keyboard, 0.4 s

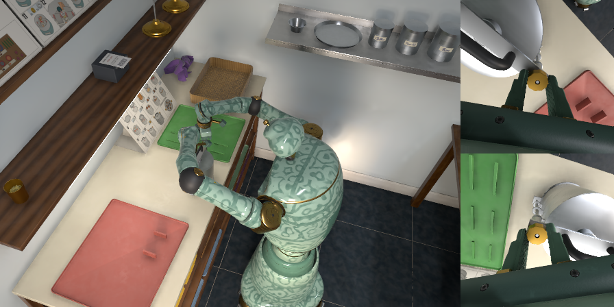R -71 1355 1251, 0 100 -1, 18 -1 -98, 27. L -128 1357 1093, -1 100 -1, 16 -1 -99, 27. Base. Camera 1556, 3 75 66, 100 -4 0

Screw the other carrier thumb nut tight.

R> e41 l1 x27 L> d1 f1 e38 x27
